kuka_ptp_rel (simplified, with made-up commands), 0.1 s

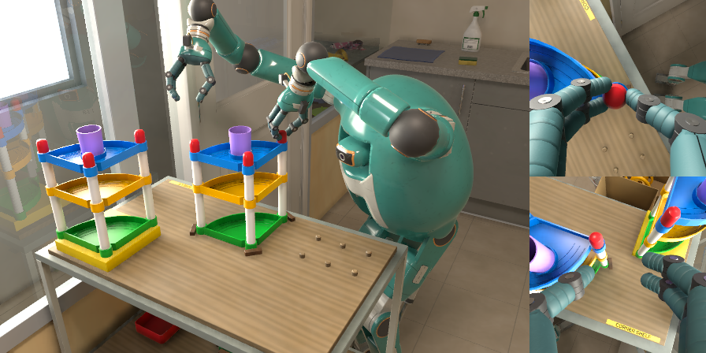R joints 121 48 -47 67 95 -91 81, 617 -52 377, 35 47 -81, 85 -52 7, 46, tips 0 -32 145, 12 31 146, -12 31 147. L joints 122 73 -60 116 -60 79 -98, 402 66 284, 11 -44 -89, -99 -10 -7, 13, tips 0 15 144, 12 -14 145, -12 -16 146. Torso joints 426. Base. Camera 891 1166 759, -33 -83 -45, -93 38 -2

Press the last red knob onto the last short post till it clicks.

R: PTP_REL {A1 0.03, A2 -0.03, A3 -0.01, A4 -0.06, A5 -0.01, A6 -0.01, A7 -0.03}
R: GRIP(46.2)
L: PTP_REL {A1 -0.32, A2 0.14, A3 -0.04, A4 0.34, A5 -0.21, A6 -0.27, A7 0.00}
L: GRIP(0.0)
L: SET_thumb({thumb_x 0.0, thumb_y -0.5, thumb_z -1.0})
L: SET_middle({middle_x 0.0, middle_y -1.3, middle_z 1.8})
